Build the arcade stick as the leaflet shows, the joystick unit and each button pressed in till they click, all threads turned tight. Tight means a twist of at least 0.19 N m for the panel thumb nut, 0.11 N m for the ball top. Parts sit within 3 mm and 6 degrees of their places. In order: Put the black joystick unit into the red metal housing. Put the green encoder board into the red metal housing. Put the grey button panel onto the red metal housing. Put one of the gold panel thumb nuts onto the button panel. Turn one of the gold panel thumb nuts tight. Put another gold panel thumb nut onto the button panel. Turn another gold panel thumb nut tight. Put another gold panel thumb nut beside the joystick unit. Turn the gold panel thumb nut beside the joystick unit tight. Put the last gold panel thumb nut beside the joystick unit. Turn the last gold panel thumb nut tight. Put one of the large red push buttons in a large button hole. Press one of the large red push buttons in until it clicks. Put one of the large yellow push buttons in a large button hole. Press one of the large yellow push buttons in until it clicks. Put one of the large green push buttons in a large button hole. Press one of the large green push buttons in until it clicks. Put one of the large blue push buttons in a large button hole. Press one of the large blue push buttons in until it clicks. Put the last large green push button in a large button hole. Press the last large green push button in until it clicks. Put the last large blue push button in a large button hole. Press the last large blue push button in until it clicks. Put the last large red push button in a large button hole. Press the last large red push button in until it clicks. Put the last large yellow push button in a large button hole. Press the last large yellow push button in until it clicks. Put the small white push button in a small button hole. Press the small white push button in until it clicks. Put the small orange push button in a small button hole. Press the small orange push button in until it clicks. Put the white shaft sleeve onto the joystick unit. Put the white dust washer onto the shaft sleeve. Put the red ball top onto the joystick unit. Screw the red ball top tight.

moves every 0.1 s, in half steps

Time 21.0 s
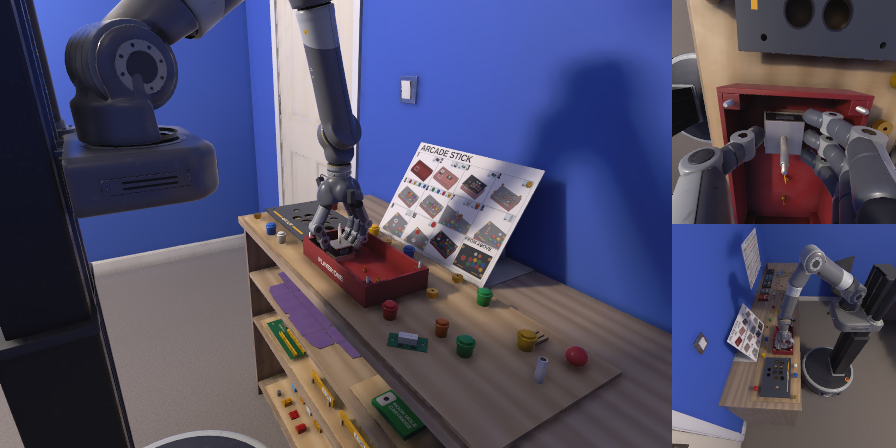C521 R502601484501600500587499550053t500461675i530535678m500537678r470536678e475440459

Ri500504500
R502498499
R502488499
R501476497
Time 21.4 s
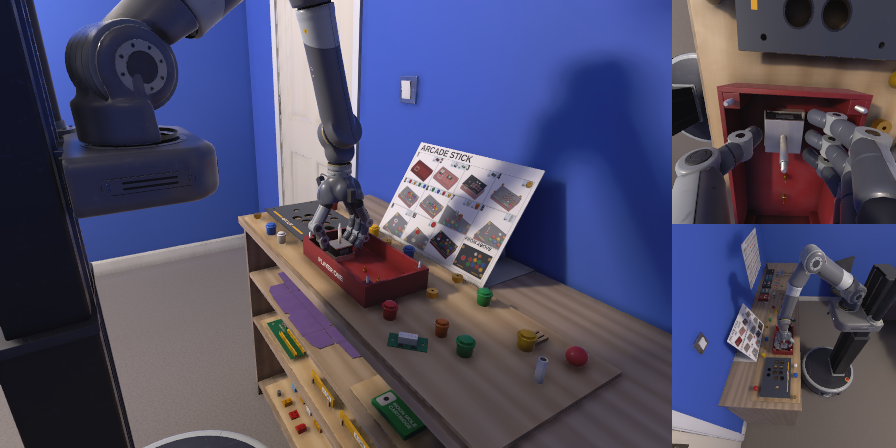C521 R503600484501600500587499550058t500458675i530539678m500539678r470539678e475440459

R499460498
R500448500
R501444497500502500500
R505450485500512500500t500506501i500493500m500493500r500493500
